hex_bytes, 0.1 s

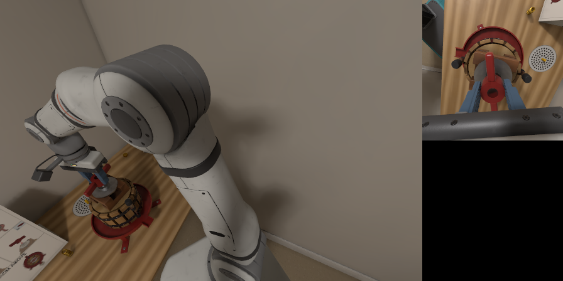R -375 456 300, 0 100 0, -99 0 12, 38. Base. Camera 765, 0 68 73, 100 0 0

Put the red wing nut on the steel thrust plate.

800800800802801939B39800800800
